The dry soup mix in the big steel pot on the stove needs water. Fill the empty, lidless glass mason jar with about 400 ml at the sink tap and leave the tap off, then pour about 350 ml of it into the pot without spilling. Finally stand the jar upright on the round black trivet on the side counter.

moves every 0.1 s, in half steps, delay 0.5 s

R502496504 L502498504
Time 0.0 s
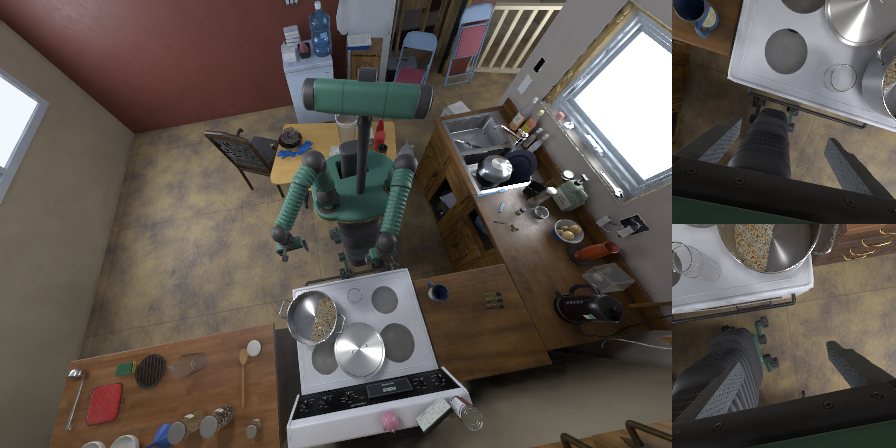C567 R426773326500600500403500476110e462677389 L530774315500600500403500476110e552685388

hold
Le481502504
Le468502507
Le467502506
Le469504506
Le469506506
Le467506506
Le465506505
L502498501e471508504
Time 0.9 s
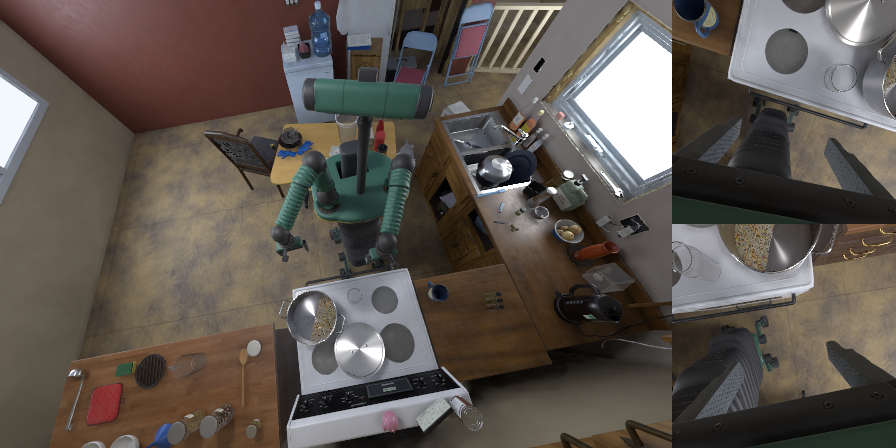C567 R426773326500600500403500476110e462677389 L530774315500600500403500476110e547685389

L500502500497502501500e482506502
L496510495493504500500
L490526486487506501500
L484546477479510502500
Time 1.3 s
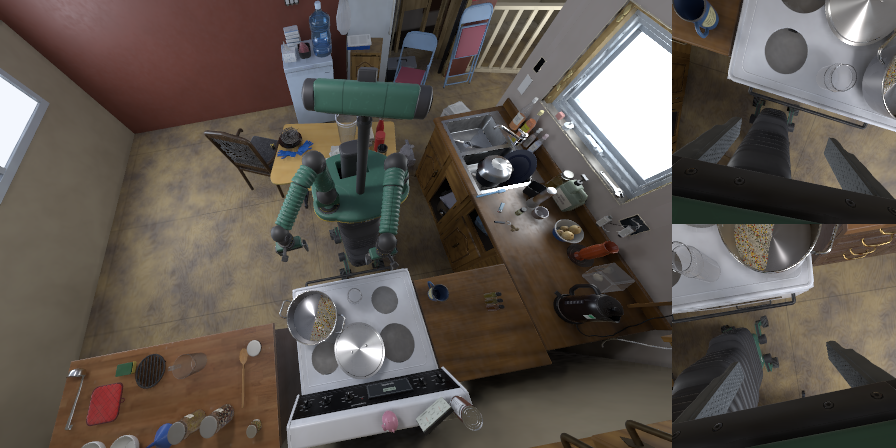C567 R426773326500600500403500476110e462677390 L530774315500600500403500476110e542686390

L477560470472514502500
L474568467469516503500
L472570466466516503500
L473572469465516505500
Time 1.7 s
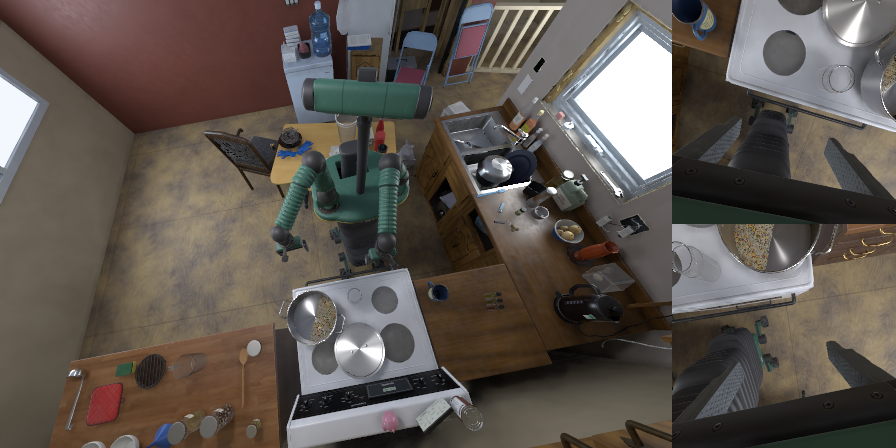C567 R426773326500600500403500476110e462677390 L529776313500600497403499478110e538687391

L473572472463518504500
L477570474464518502500
L479570478464518502500
L478570482466518503500
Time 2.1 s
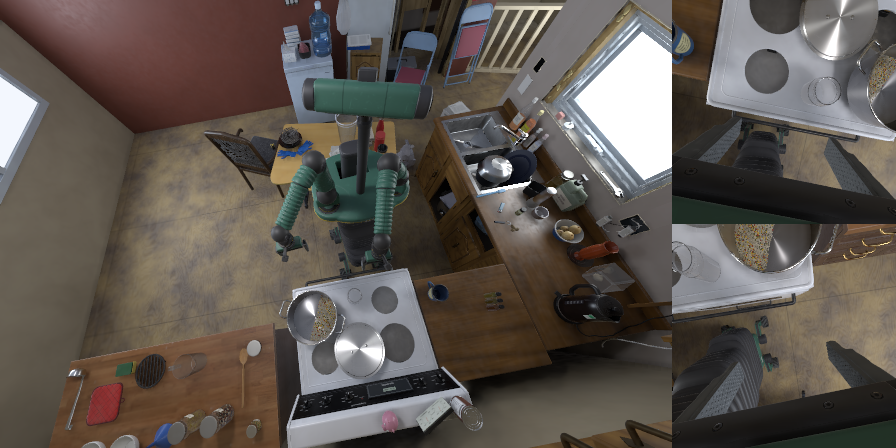C567 R426773326500600500403500476110e462677390 L524789306497598478401494488110e536688391

L480570486466516503500
L481568489465516505500
L479566492465518505500
L476566496465518505500e525580415
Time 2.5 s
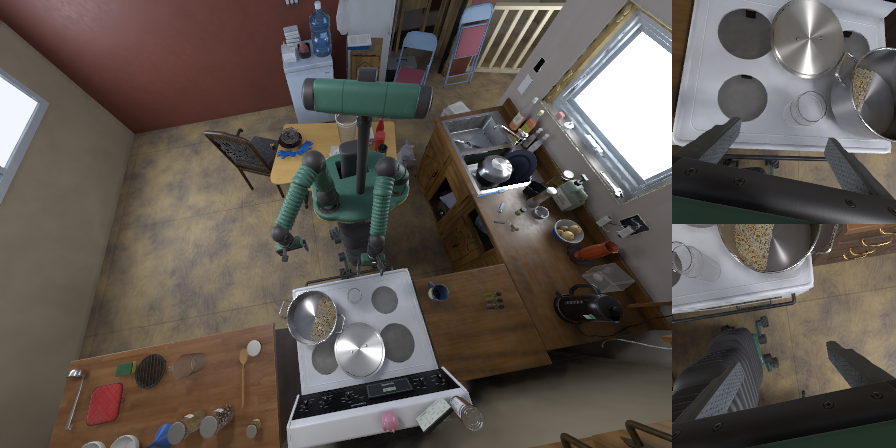C567 R426773326500600500403500476110e462677390 L518805300491589456400491502110e535691385

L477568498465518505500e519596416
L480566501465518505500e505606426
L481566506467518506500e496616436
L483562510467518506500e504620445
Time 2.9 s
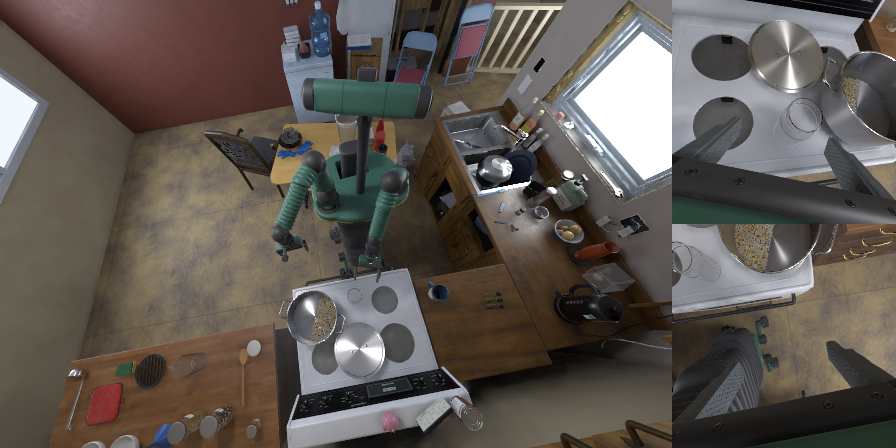C567 R426773326500600500403500476110e462677390 L514820296484576437402492516110e542700370

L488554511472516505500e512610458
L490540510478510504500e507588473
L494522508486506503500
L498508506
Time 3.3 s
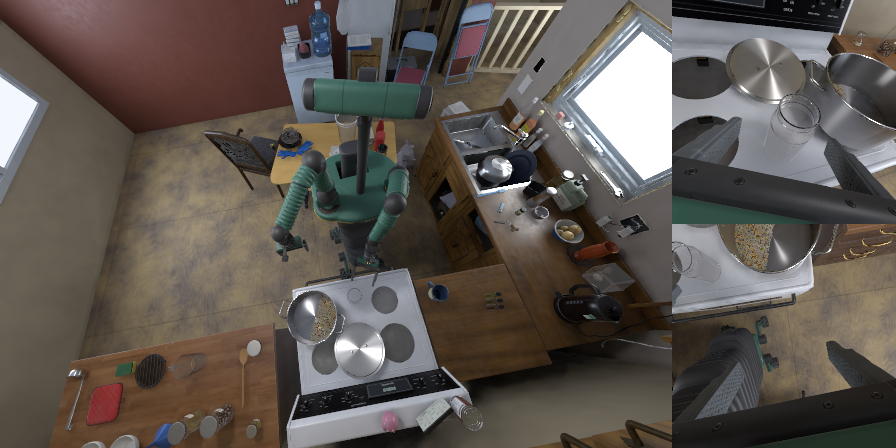C567 R426773326500600500403500476110e462676390 L510835295473559424405496530110e543721355

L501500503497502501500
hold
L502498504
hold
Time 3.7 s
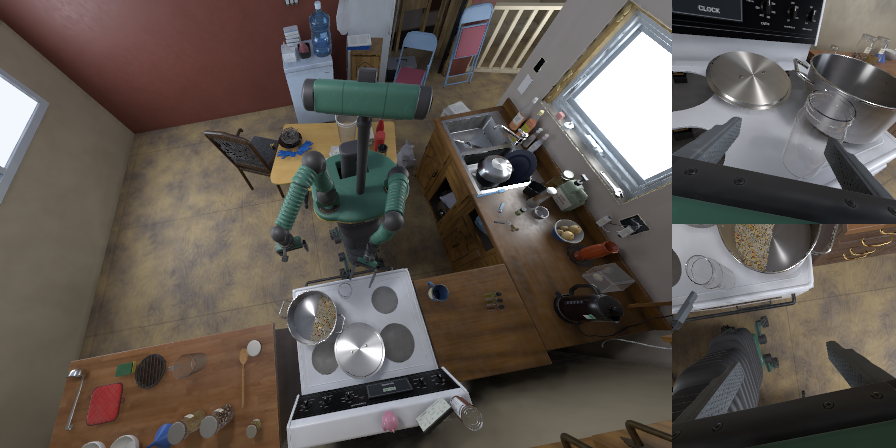C567 R426773326500600500403500476110e462677390 L507846297465544417408500539110e544739349

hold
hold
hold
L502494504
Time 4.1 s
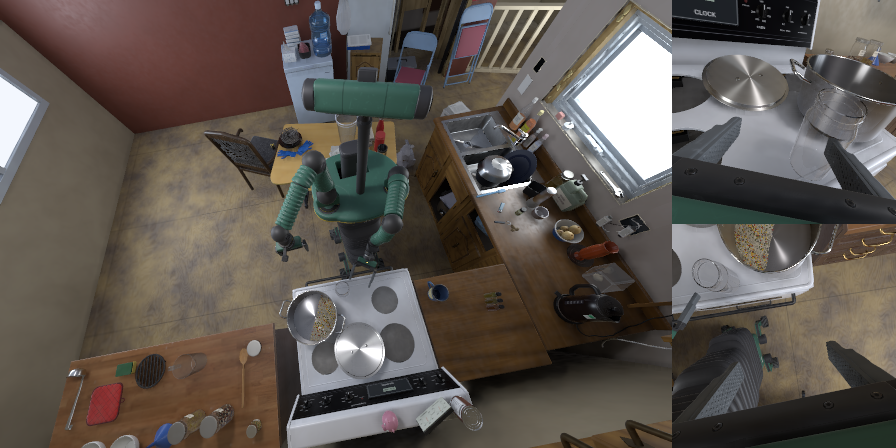C567 R426773326500600500403500476110e462677390 L507846297463542417409500540110e544740348

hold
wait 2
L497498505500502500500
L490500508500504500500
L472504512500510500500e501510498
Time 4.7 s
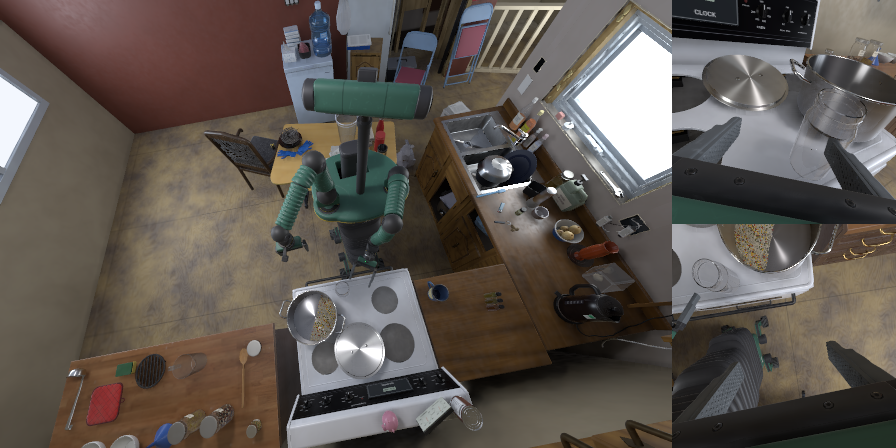C567 R426773326500600500403500476110e462677390 L507846297463542417409500540110e544740348

L453508516499518502500e502516497
L439512514499522502500e506522495
L431516508500524500500e497522498
L435520492500518500500e497528498
L445524474500512500500e497532498
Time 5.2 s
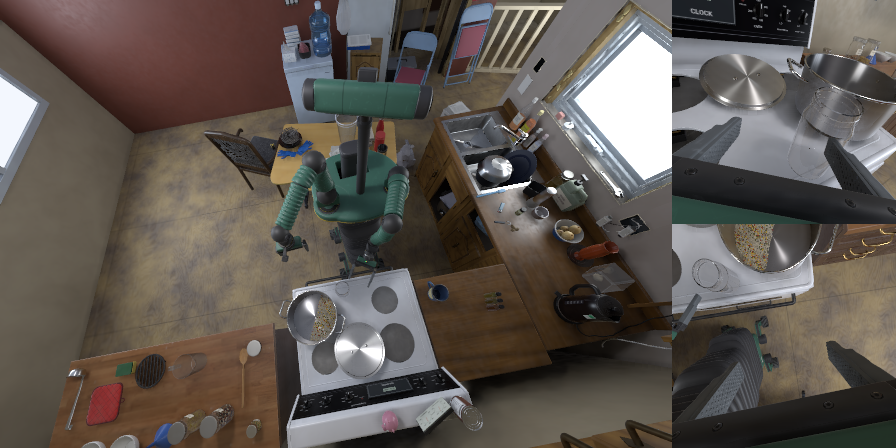C567 R426773326500600500403500476110e462677390 L505846298462543418409500542110e544740349

L455524459e502536497
L463524455e499540497
L471520458e501538498
L475518463e499536502
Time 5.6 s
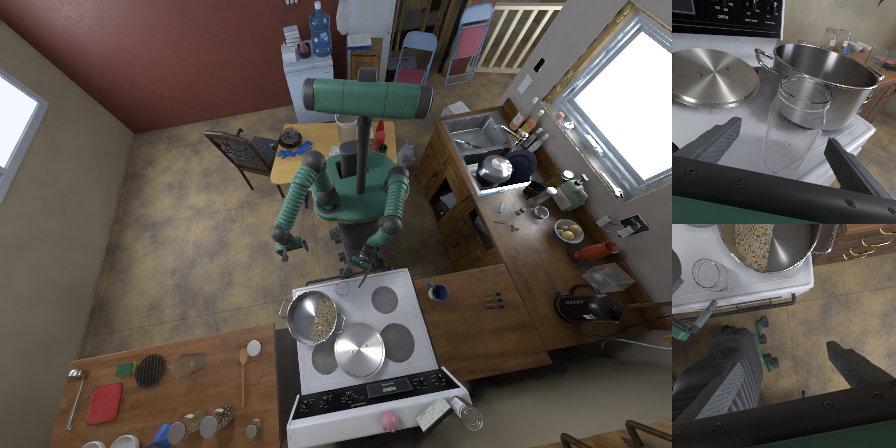C567 R426773326500600500403500476110e462677390 L492850299450542425417500556110e544744348

L481516472
L486508478e502522501
L492506490e504516501
L497500493
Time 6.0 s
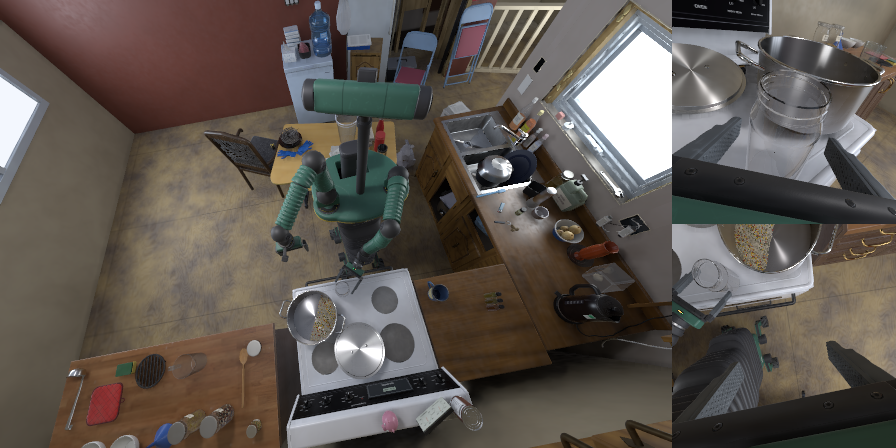C567 R426773326500600500403500476110e462677390 L481856290447542426419500559110e543754347

hold
hold
L502494504500500500460
L502496504500500500460
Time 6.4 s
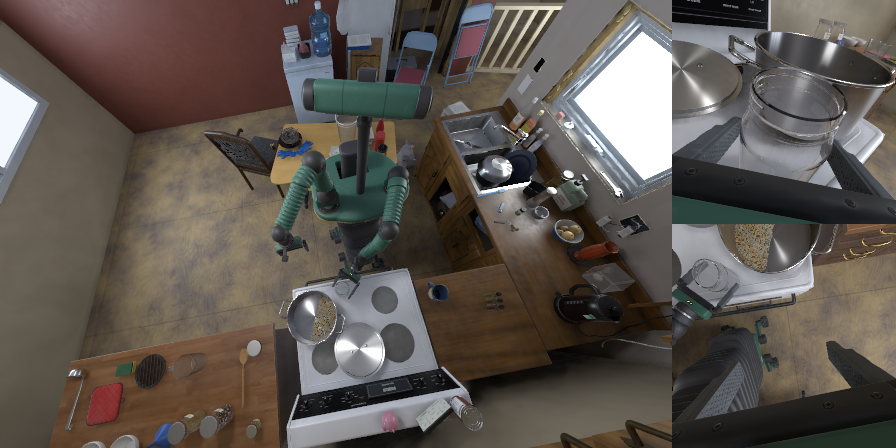C567 R426773326500600500403500476110e462677390 L478859285447542426419500558110e543759348

L502496501499500502460
L502498501499500502460
L502498501500500500490
L501498503500500500490
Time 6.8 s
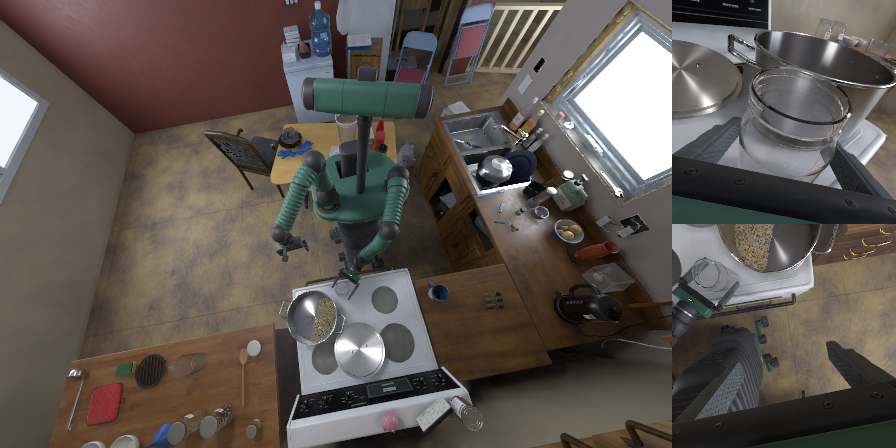C567 R426773326500600500403500476110e462676389 L477860284447542427419500559103e543759348

L501498503499500502490
hold
hold
hold
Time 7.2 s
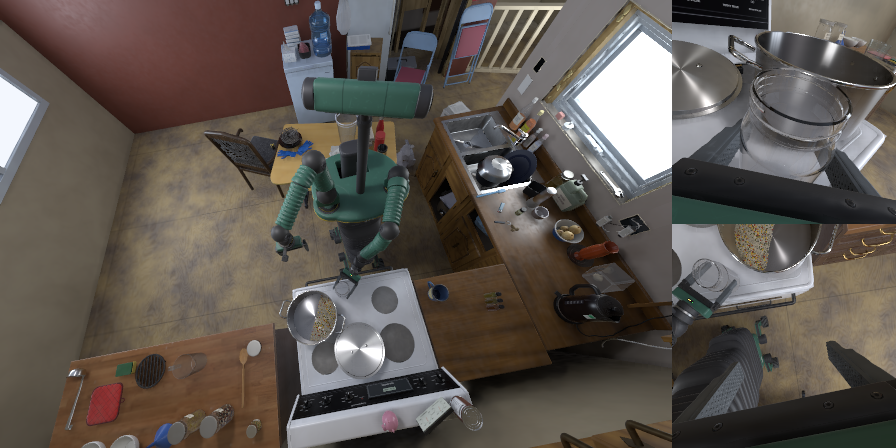C567 R426773326500600500403500476110e462676389 L477860284447542427419500559091e543759348

hold
L502492501
L502482501
L502458501
L501432503
L501406503
L502390504
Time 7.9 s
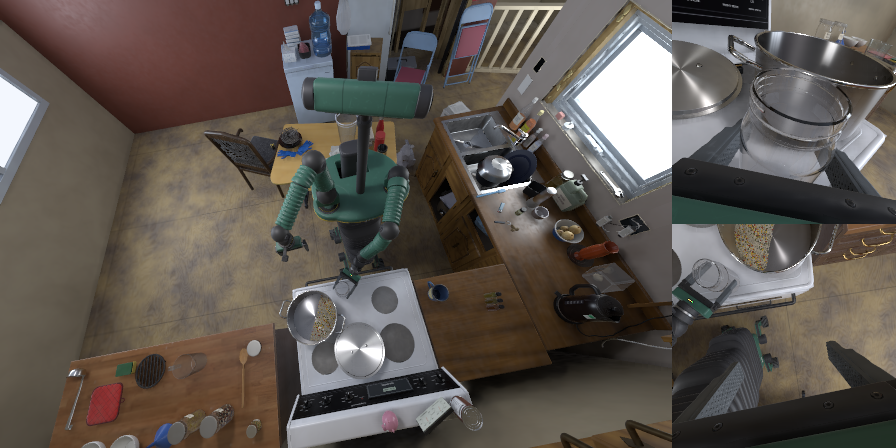C567 R426773326500600500403500476110e462676389 L477860284447542427419500559091e543759348

L514392505498498499500
L529408508498494499500
L555434512499490502500
L581458517499486502500
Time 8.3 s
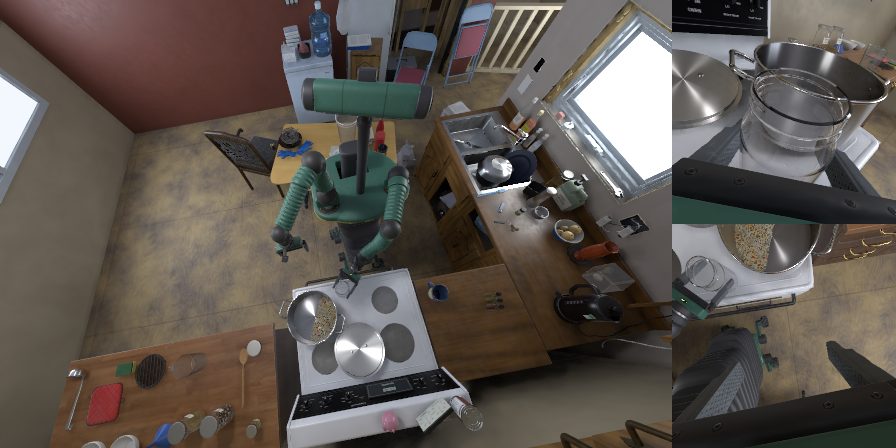C567 R426773326500600501403500476110e462676390 L477848284447542427419500558091e545748347

L603476520499482502500
R506496502499500502460 L613486523499480502500
R513496502497500501460 L618492523500480500500
R527494499496498499460 L617492525498480499500
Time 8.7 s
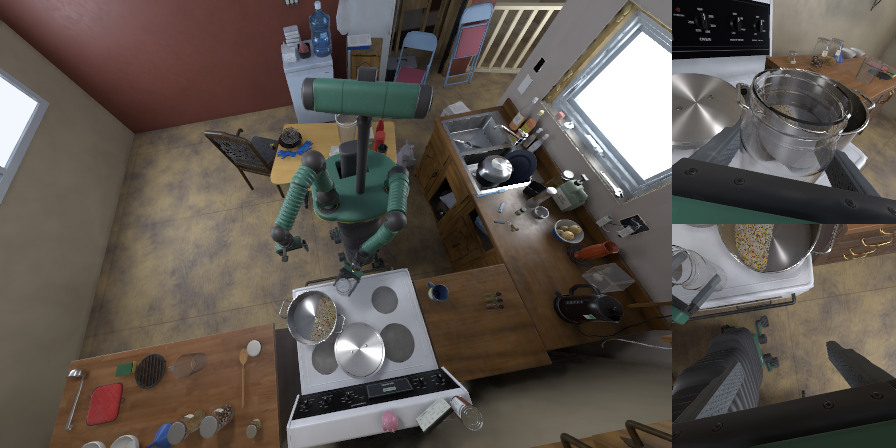C567 R425773326500600501403500476110e462676390 L481831285449543425417500556091e547733349

R553492493492496497460 L617492525498478499500
R578490486487494494461 L618492526500478500500
R597488482485494494500 L618492526500480500500
R610486479483494493500 L620494527497480501500
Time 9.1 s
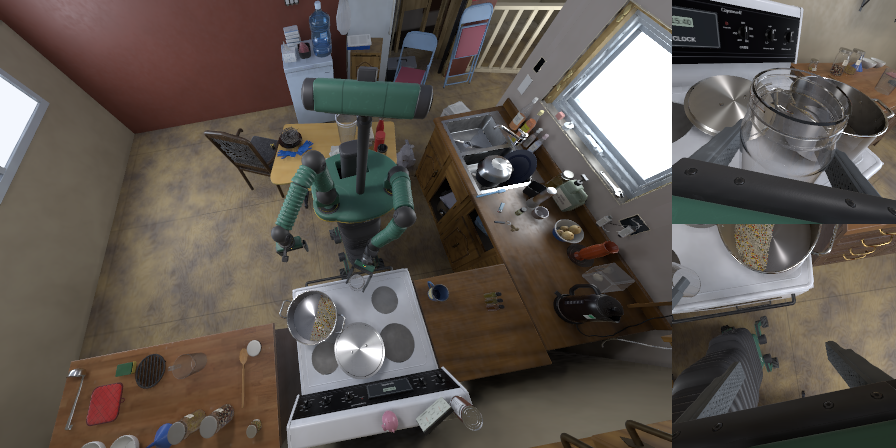C567 R427773325500600500403500476093e462676390 L505828289460542419410499544091e558725351

R615486478481494492500 L618492526497478501500e556498510
R615488478481492492500 L618492526500478500500
R612488478482492490500 L617492525500480500500
R612486478482492490500 L615492527500480500500
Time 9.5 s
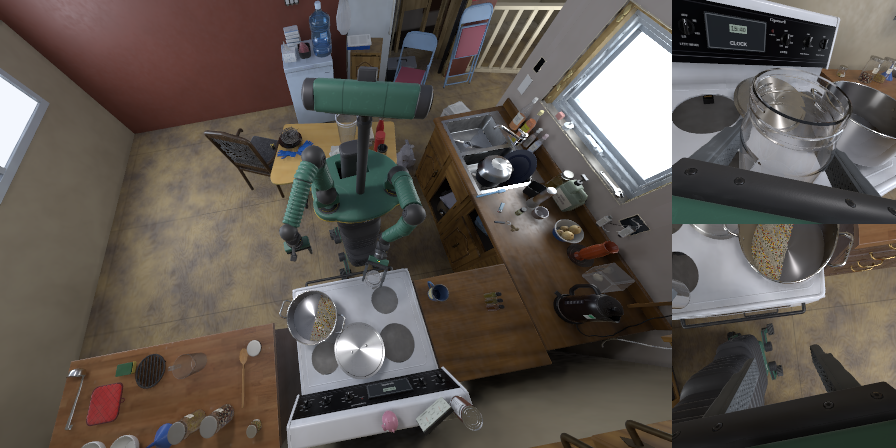C567 R441772322503600492404501472054e461675398 L529827294473543414405500530091e567722352

R612486478481492492500 L614494528500480500500
R614486477481492492500 L614494528500480500500
R614486477482494490500 L615492527498478499500
R614486477482494490500 L615492527498478499500
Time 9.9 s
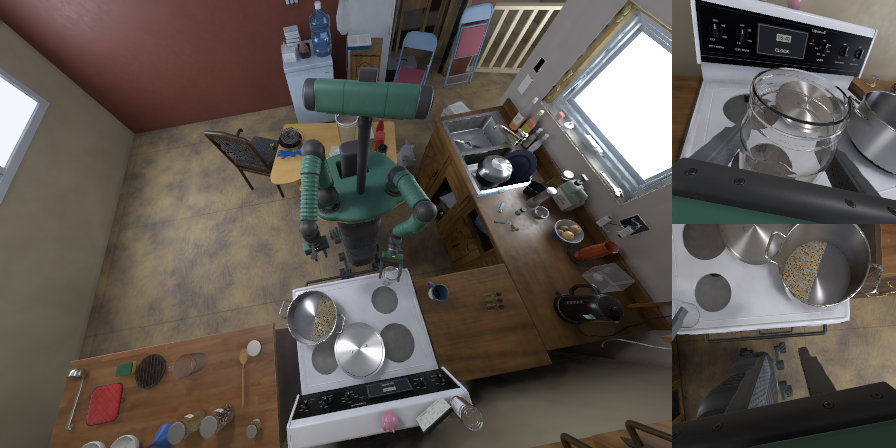C567 R464770316508598480406501467040e460676404 L554826299485542411401500516091e579721355

R612486475481492492500 L614492528500480500500
R611484477481492492500 L614492528500480500500
R611484477481492492500 L613492530500478500500
R611484477481492492500 L610492528498480499500
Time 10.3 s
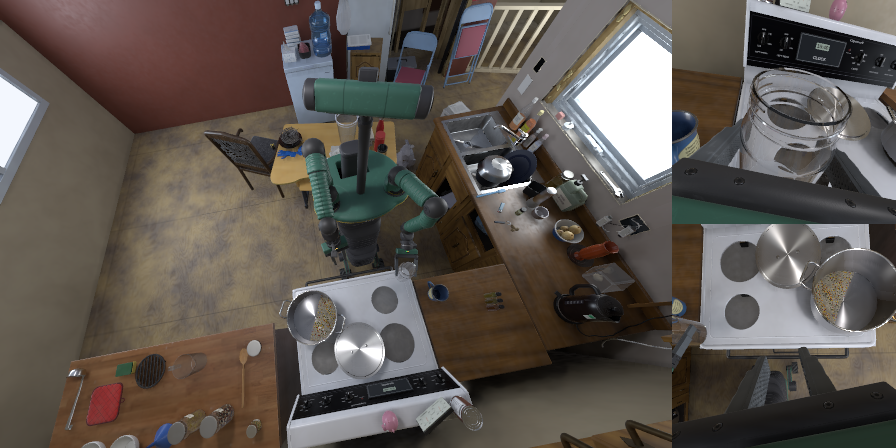C567 R488768311514594468407502462040e461676404 L578826304499542409400500501091e589720359

R611486477481492492500 L595492525498482499500
R606486476482492490500 L577492519501486498500
R592486479484494491500 L547494513501490498500
R573488483487494494500 L521494508
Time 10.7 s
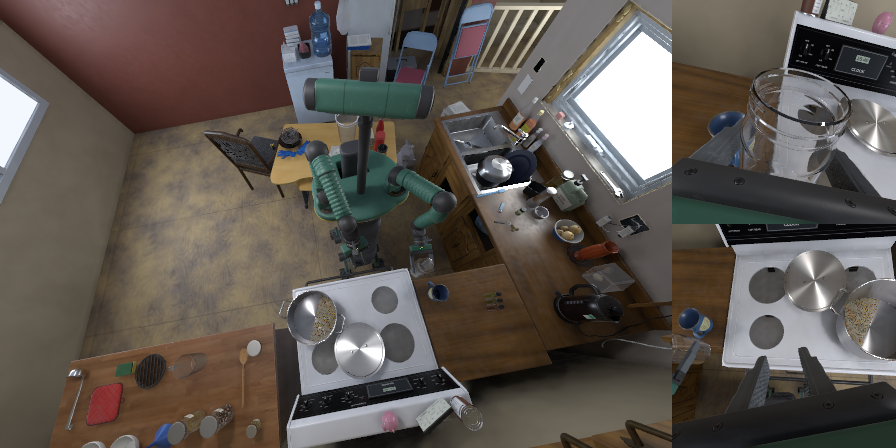C567 R511765306521588458409501458040e465676400 L602825310512542410401499486091e599718364

R546492490491496496500
R519494496
R503494499497500498500
hold
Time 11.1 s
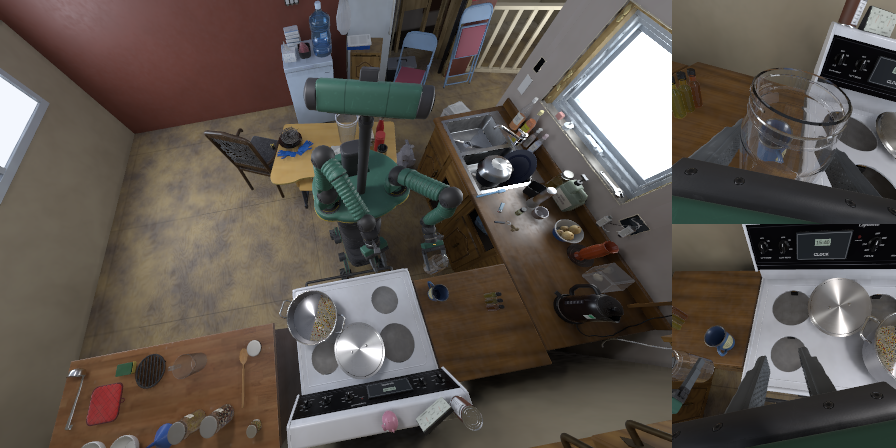C567 R534763301527582449412500453040e471676393 L619825313521542412403500477091e604718369

hold
R496498502 L498494503
hold
B501502503
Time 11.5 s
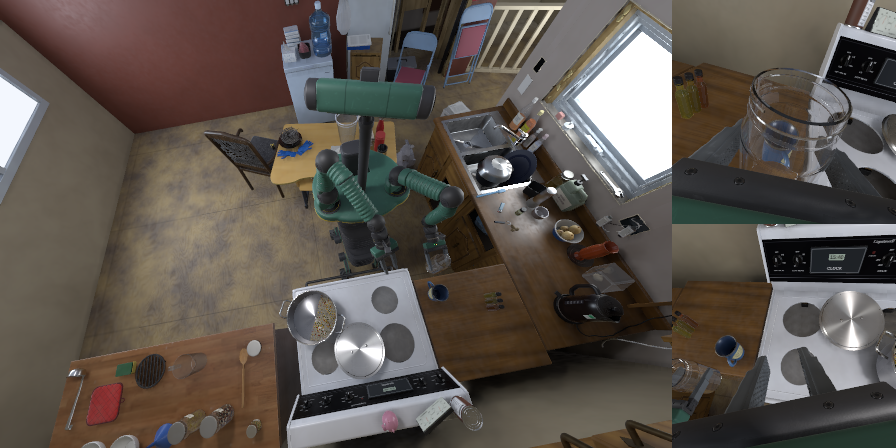C567 R541762299529579446412499452040e473677390 L620825314522542412403500476091e604718369

B502509513
B504518528
B506527541
B508534553
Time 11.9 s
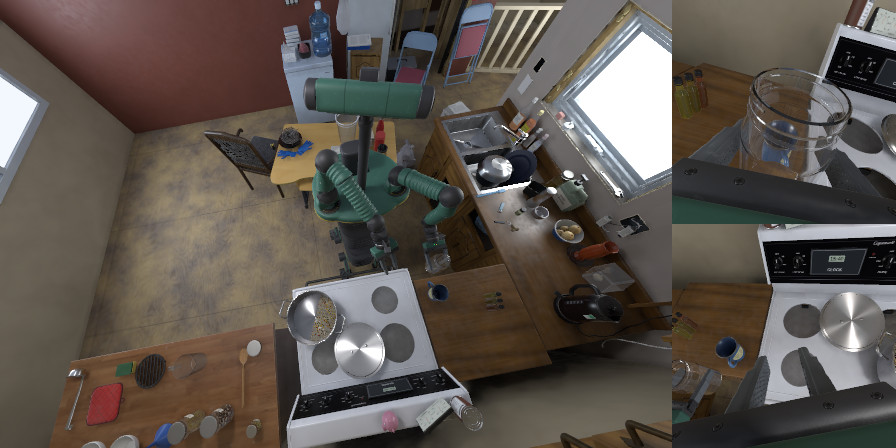C567 R541762299529579446412499452040e473677390 L620825314522542412403500476091e604718369

B509541562
L514500507499500502500 B509545568
B509546571
B509545572
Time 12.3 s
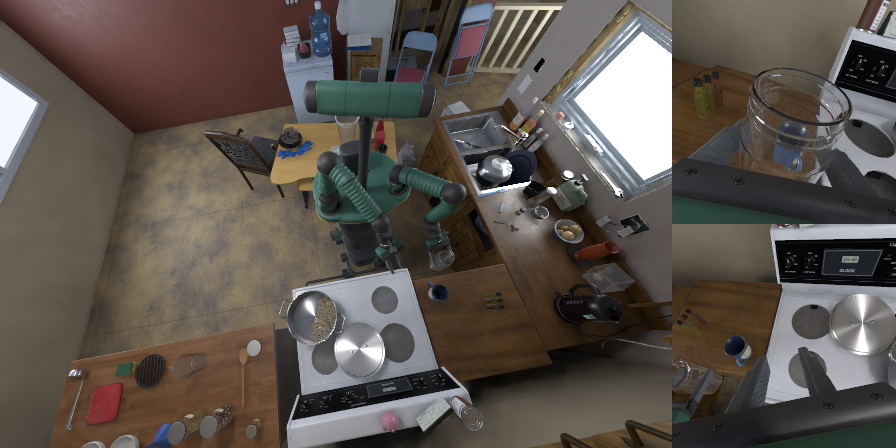C567 R551762300533579448416500446040e479677389 L629824320528542414405501470091e610718373

B509543568
B509539561
B507532552
B506525541
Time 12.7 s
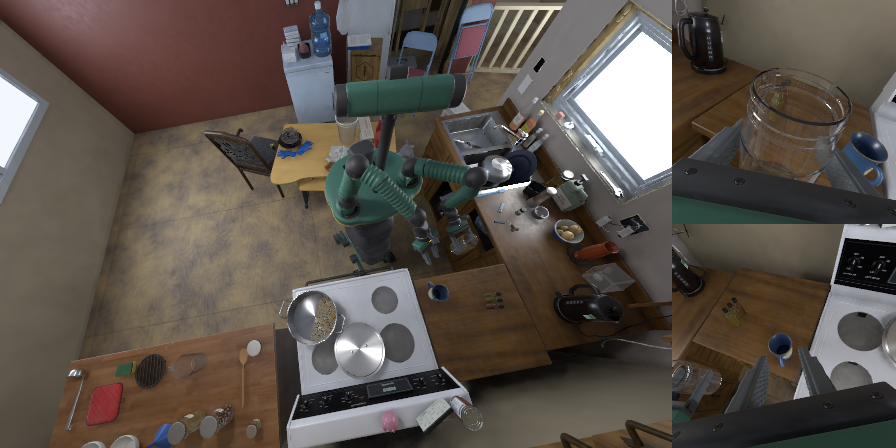C567 R603763315543579456429499429040e512677385 L674825352546542422414500450091e643718401

B504517527
B502508513
B503505509
B507509517
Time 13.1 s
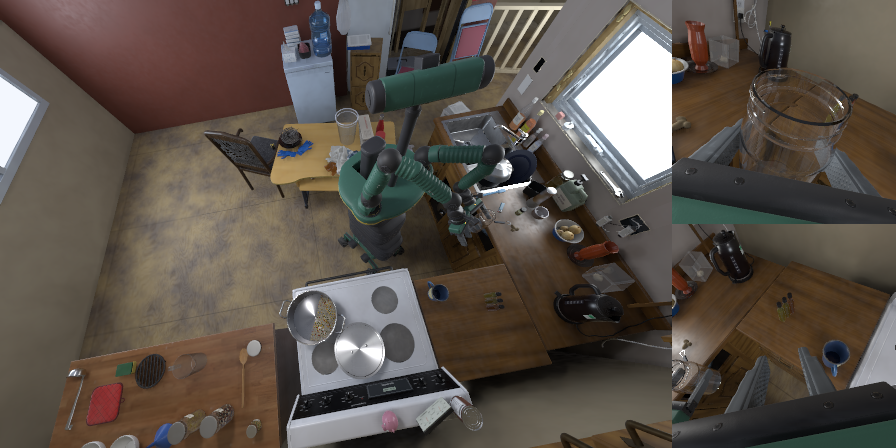C567 R640762337550579465444499417040e536677387 L703825386559542431425499434091e663718427

B513517531
B518525545
B522532556
B525537564
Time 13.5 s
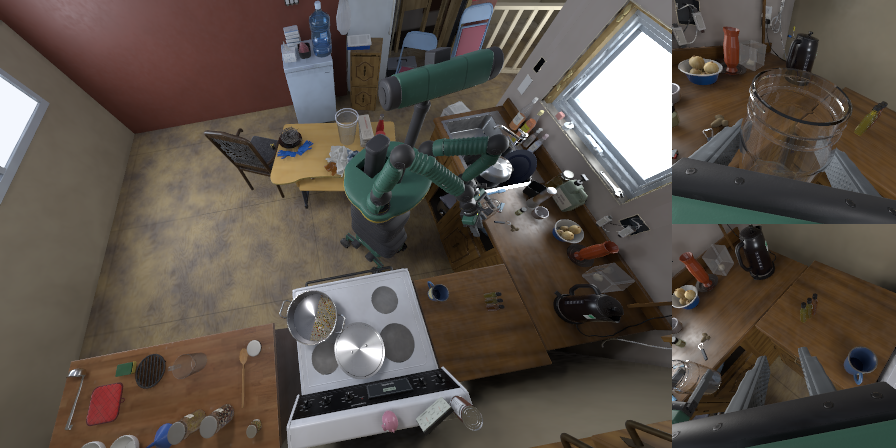C567 R649762344552579468448499414040e543677389 L710825397563542435428499430091e667717435

B527539569
B527539571
B526537570
B524534565
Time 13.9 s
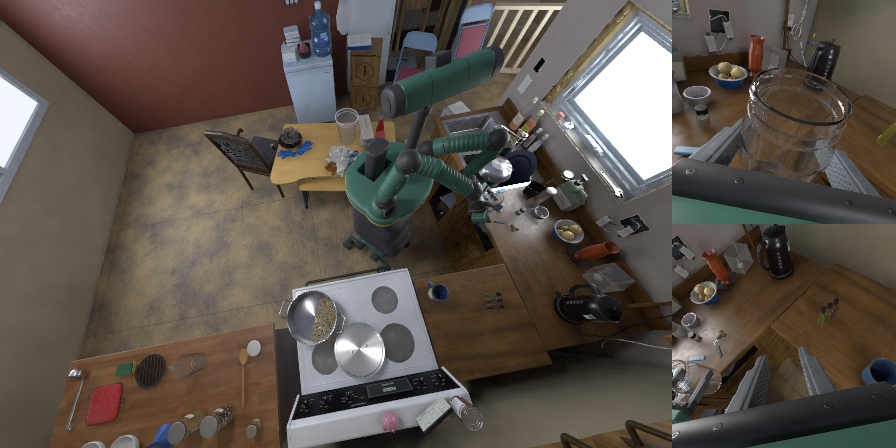C567 R665762352557578475458501409040e556677388 L720823412570542443437501423091e675718446

B521529557
B517524546
B513517533
B507510518
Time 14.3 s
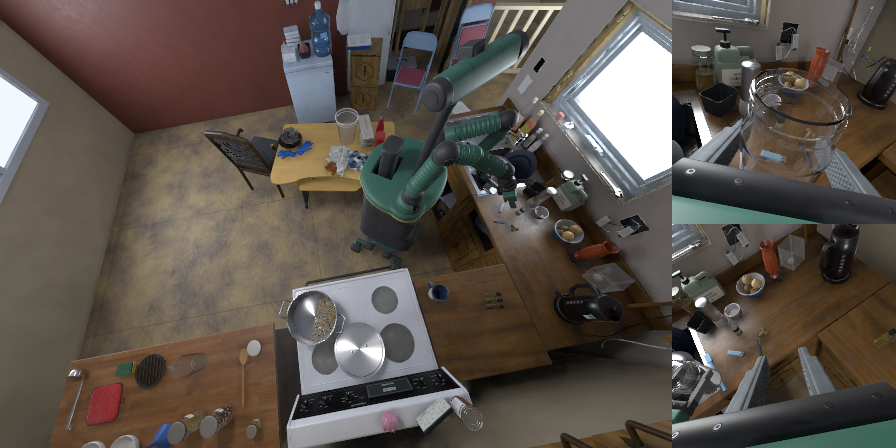C567 R709763390560579488481499402040e594677396 L748825460581542460456499410091e694718483

B504505509
B507506513
B515512526
B524521540
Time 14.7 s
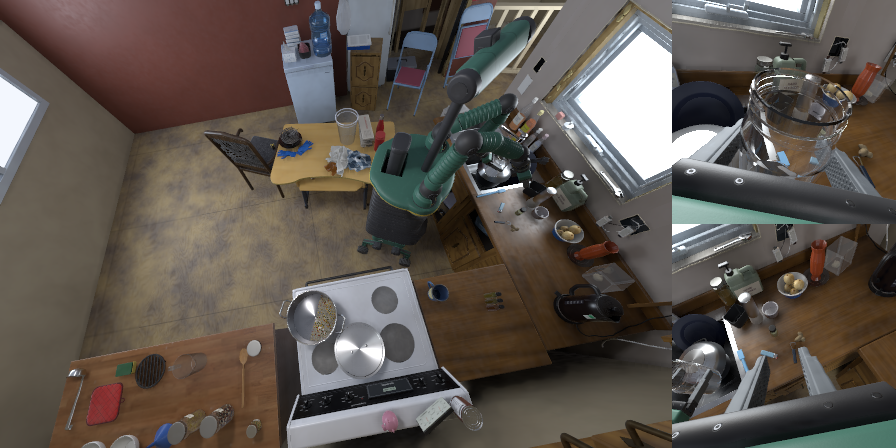C567 R725762413561579496494499400040e609677402 L755825487586542472469500405091e698717500

B531528553
B535533562
B538536568
B540536571
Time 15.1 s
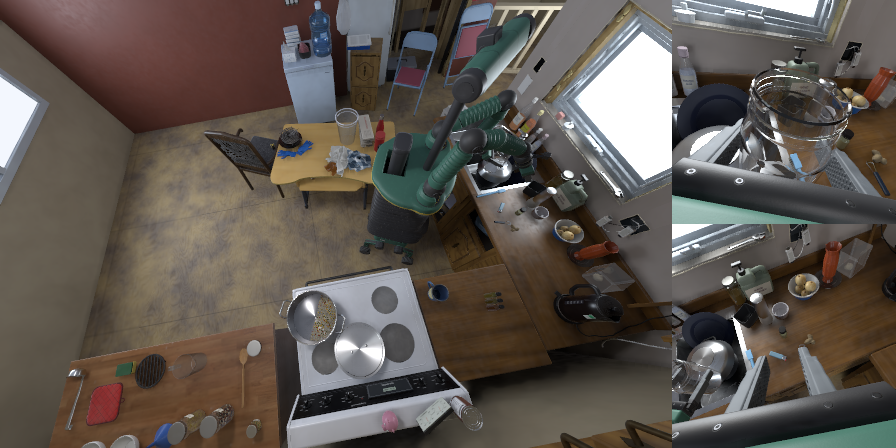C567 R730762420562578500500500400040e619677406 L755823497588542477475501403091e701717510

B539535570
B536532565
B531527556
B525521545
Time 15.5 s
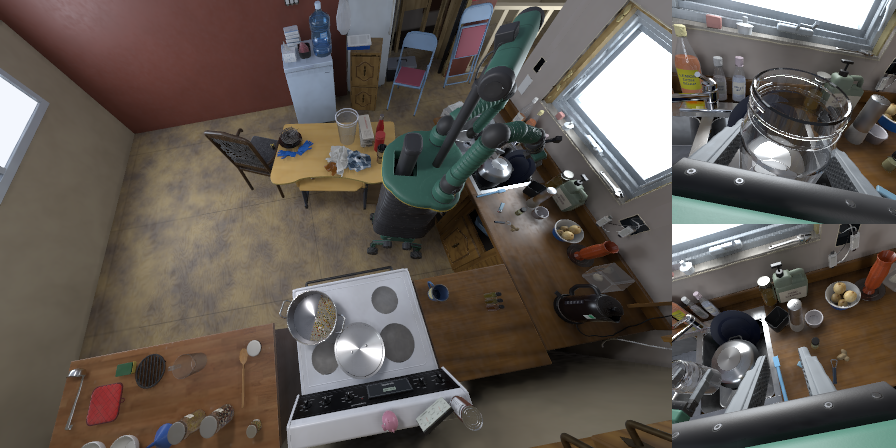C567 R755763454560579512519500402040e647677420 L765825535590542494493500400091e707718538

B518515532
B510509518
hold
hold
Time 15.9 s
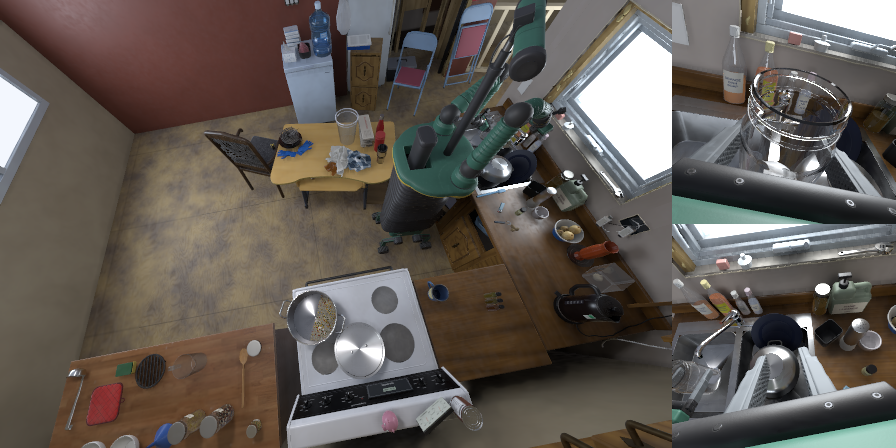C567 R770763497557579522538499407040e671677439 L765825577590542511513499401091e707718566

hold
hold
hold
hold
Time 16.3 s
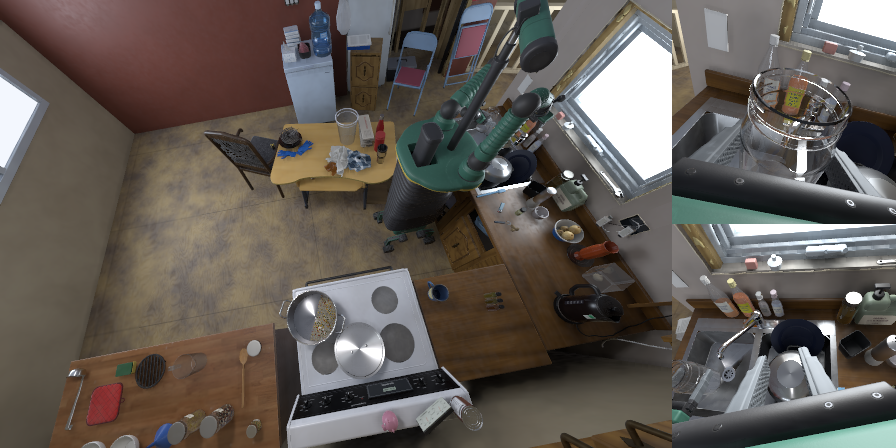C567 R774763510556579526544499410040e677677446 L763825590589542517519500402091e707717575

hold
hold
hold
hold
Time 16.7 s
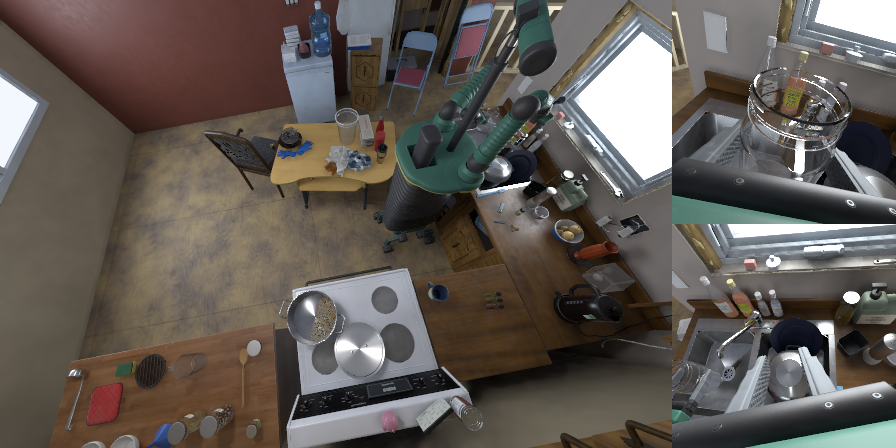C567 R773762507556579527543500410040e677677446 L762824587589542517519500402091e707717575

hold
hold
hold
hold
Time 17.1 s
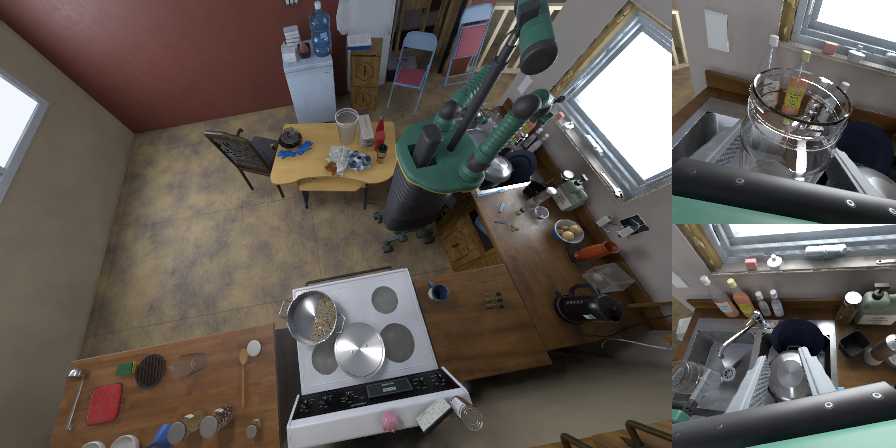C567 R773762509556579526544499410040e678677446 L762825589589542517519500402091e706718576

hold
Re509500494
hold
hold
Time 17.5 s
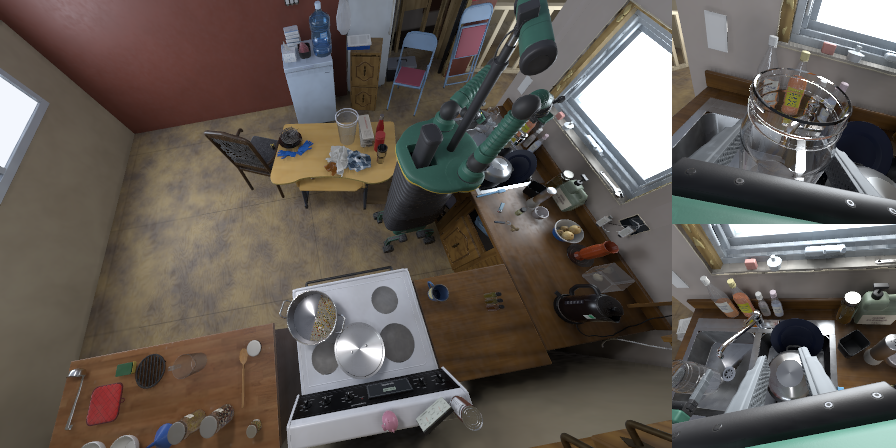C567 R773762509556579526543499410040e678677446 L762824588589542517519500402091e706718575

R498500499 L497500498
R499504504 L496506499
R509518516502500497500 L493526503
R518534530505498493500e551510511 L493552507
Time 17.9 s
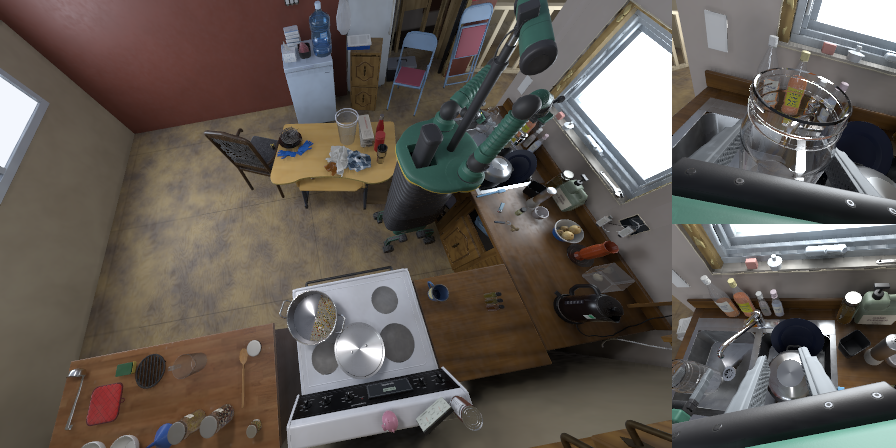C567 R773762509556579526543499410040e678677446 L762825589589542517519500402091e706718575

R525552544504498491500e567518522 L492576512500502500500
R533564554505498489500e570526539 L490594515
R534570563508498488500e565532560 L488604514
R532572563509496487500e561538569 L486606513
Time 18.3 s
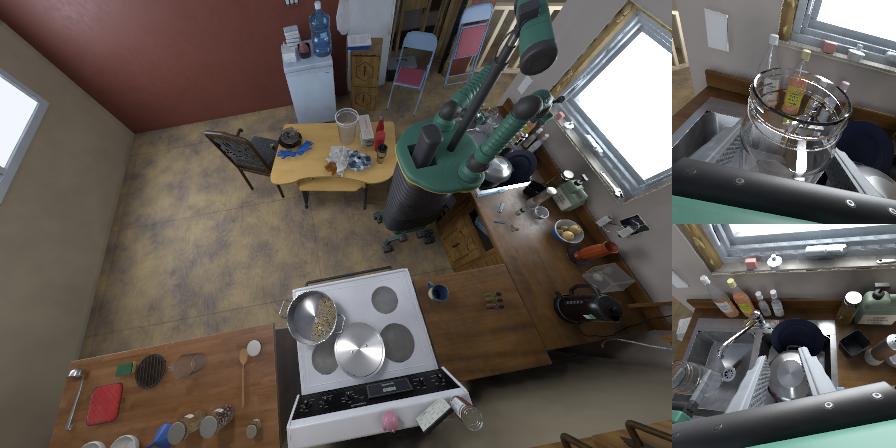C567 R773763510556579527543499410040e679677446 L762826589589542517519500402091e707719576

R530570562507496486500 L490602508
R529568559507496486500 L493598503501502503500
R534566560509498487500 L508580496
R535568561509498487500 L521558490
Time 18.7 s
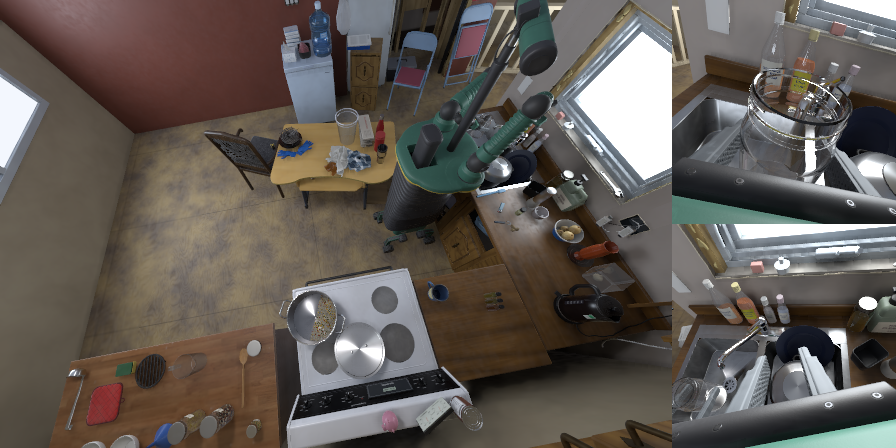C567 R781778521561573530544500410040e695682454 L761847592590542516518500402091e711741583

R535570561507498486500 L538532487
R535568558507498486500 L548512490
R534568560509496487500 L554498489
R533568562509496487500 L555494487
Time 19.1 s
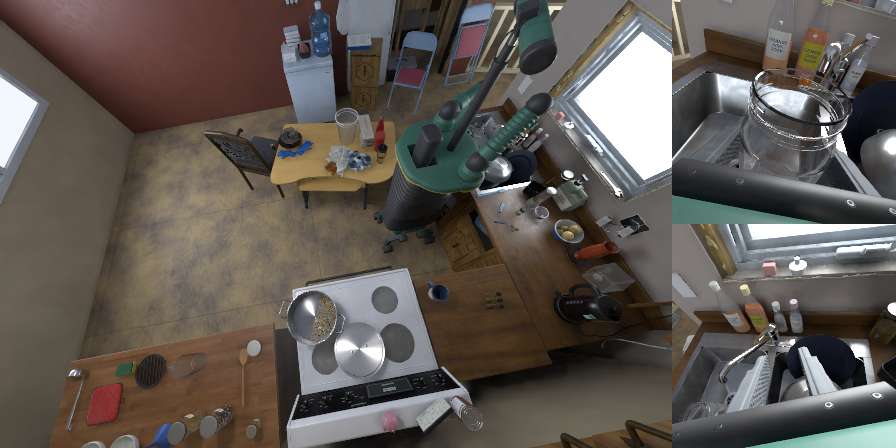C567 R787791534566567534547500411040e706690463 L760867594590542515517500401091e711758584

R534568560507498486500e533604550 L557492488
R532566559507498486500e522606549 L557492488
R527560553506496487500e515600542 L548492490
R522550542505498489500 L540492491
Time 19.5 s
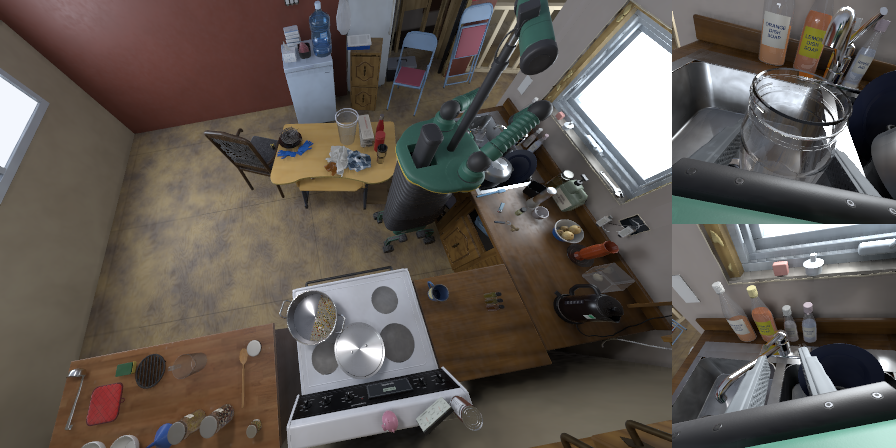C567 R795807547571559538548500412040e721706472 L769874593589543515517500401091e712766582

R516530526503498492500 L525492493
R506512512 L512494494
R501498503502500497500
R497496498
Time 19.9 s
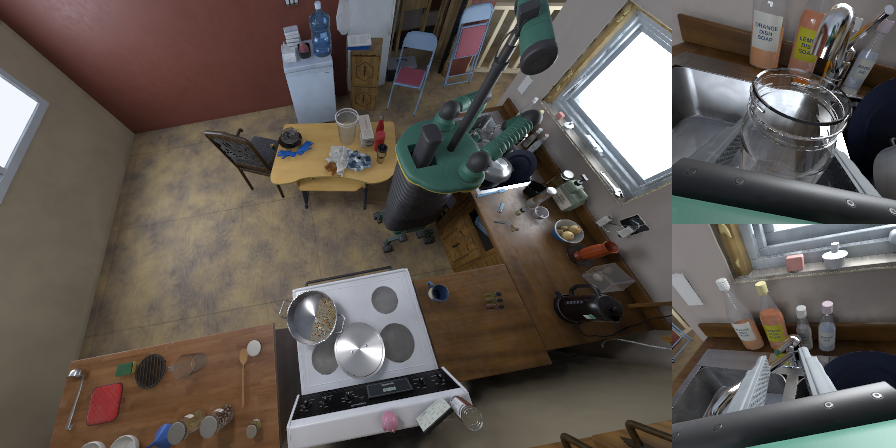C567 R803824562575550543550501413040e729732483 L783874591589543515517500401091e715766577

hold
hold
hold
hold
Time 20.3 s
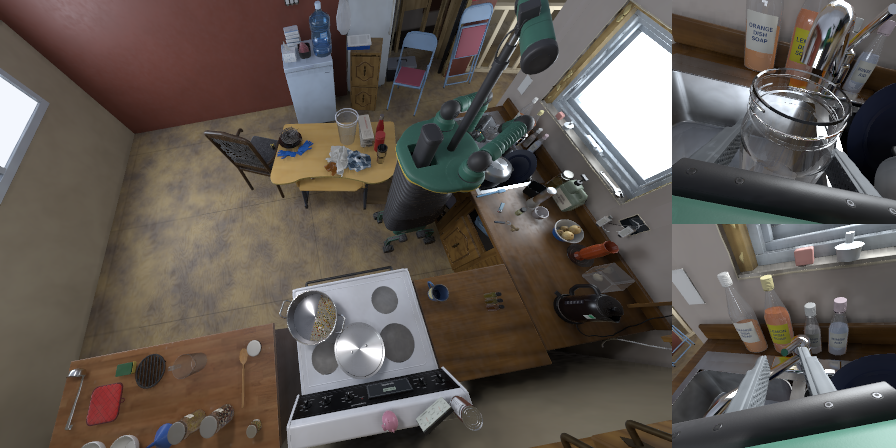C567 R806829566576547544550500413040e729740486 L787874590589543515517500401091e716767576

R496494495
R495492494 L497492493
R496492492
hold
R498494496
hold
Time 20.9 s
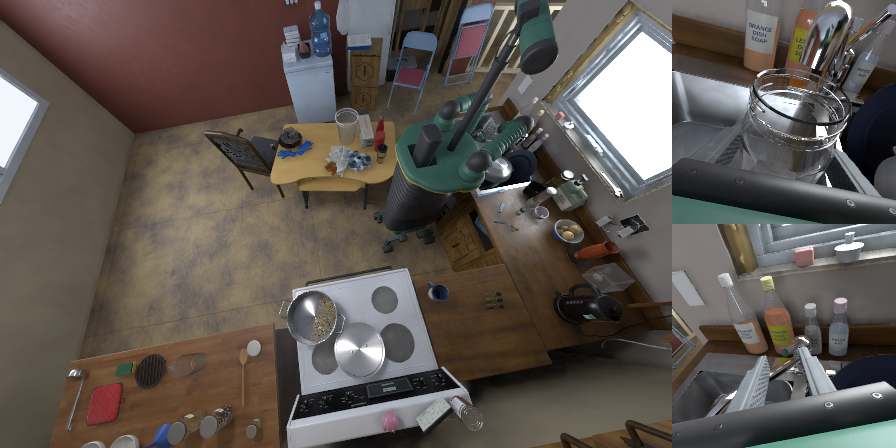C567 R806829566577547544550500413040e729740486 L787874590589543515517500401091e716767576

hold
R498498499500500500490
R504502501
R513510506
